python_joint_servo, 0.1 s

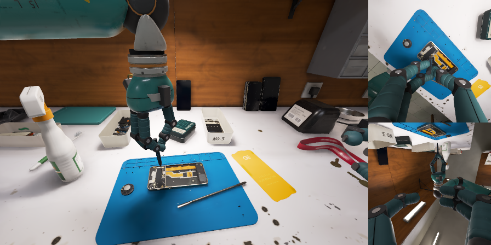R joints -15 49 3 120 -40 44 -5, 338 -222 932, 50 87 0, -87 50 -1, 33, tips 0 -26 130, 12 25 131, -12 24 131. L joints 79 38 -66 100 -105 92 34, 437 54 864, 1 0 -100, 73 -68 1, 0, tips 0 9 145, 12 -7 147, -12 3 143. Torso joints 470. Base. Head -1 29. Camera 198 -1 1047, 88 -1 -48, -1 -100 0
right.servo_j([-0.254, 0.862, 0.047, 2.088, -0.702, 0.766, -0.095])
right.gripper.move(0.033)
right.move_thumb(0.000, -0.026, 0.130)
right.move_index(0.012, 0.025, 0.131)
right.move_middle(-0.012, 0.024, 0.131)
left.servo_j([1.376, 0.657, -1.151, 1.753, -1.838, 1.609, 0.587])
left.gripper.move(0.000)
left.move_thumb(0.000, 0.009, 0.145)
left.move_index(0.012, -0.007, 0.147)
left.move_middle(-0.012, 0.003, 0.143)
torso.move(0.470)
base.move(0.000, 0.000, 0.000)
head.move(-0.010, 0.498)

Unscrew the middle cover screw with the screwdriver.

right.gripper.move(0.034)
right.move_middle(-0.012, 0.025, 0.131)
left.servo_j([1.360, 0.641, -1.127, 1.745, -1.856, 1.633, 0.887])
left.move_thumb(0.000, -0.004, 0.140)
left.move_index(0.012, 0.010, 0.139)
left.move_middle(-0.012, 0.006, 0.142)
head.move(-0.010, 0.495)
